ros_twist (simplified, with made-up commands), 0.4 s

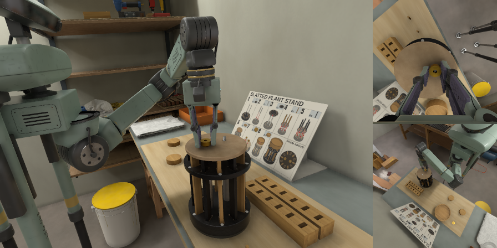R 551 -177 1069, 0 0 -100, -90 43 0, 25. Base. Camera 382 -645 1272, 24 92 -31, 96 -28 -9

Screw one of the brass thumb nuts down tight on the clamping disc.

twist: {linear: {x: -0.001, y: 0.001, z: 0.000}, angular: {x: 0.00, y: 0.01, z: -2.06}}
gripper: {position: 0.015}
cmd_vel: {linear: {x: 0.000, y: 0.000}, angular: {z: 0.000}}
